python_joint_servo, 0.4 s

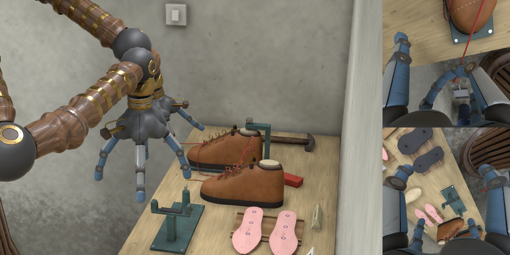R joints 73 61 -103 133 60 -101 -29, 467 -260 1074, 0 0 -100, 0 100 0, 195, tips 0 -110 179, 109 0 179, 0 109 179, -109 0 179. L joints -33 65 127 107 -36 -65 8, 533 441 851, 25 6 -97, 26 -97 1, 0, tips 0 7 163, 122 0 175, 0 -9 164, -120 0 176. Torso joints 547. Base. Camera 549 -1653 1790, 3 92 -39, 100 -3 -1
right.servo_j([1.271, 1.073, -1.799, 2.329, 1.054, -1.755, -0.504])
right.gripper.move(0.195)
right.move_thumb(0.000, -0.110, 0.179)
right.move_index(0.109, 0.000, 0.179)
right.move_middle(0.000, 0.109, 0.179)
right.move_ring(-0.109, 0.000, 0.179)
left.servo_j([-0.571, 1.129, 2.209, 1.865, -0.624, -1.131, 0.132])
left.gripper.move(0.000)
left.move_thumb(0.000, 0.007, 0.163)
left.move_index(0.122, 0.000, 0.175)
left.move_middle(0.000, -0.009, 0.164)
left.move_ring(-0.120, 0.000, 0.176)
torso.move(0.547)
base.move(0.000, 0.000, 0.000)

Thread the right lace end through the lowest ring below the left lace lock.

right.servo_j([1.270, 1.073, -1.796, 2.330, 1.056, -1.757, -0.502])
left.servo_j([-0.496, 1.131, 2.193, 1.677, -0.720, -0.983, 0.292])
left.move_thumb(0.000, -0.008, 0.150)
left.move_index(0.129, 0.000, 0.170)
left.move_middle(0.000, 0.016, 0.141)
left.move_ring(-0.119, 0.000, 0.176)
torso.move(0.546)
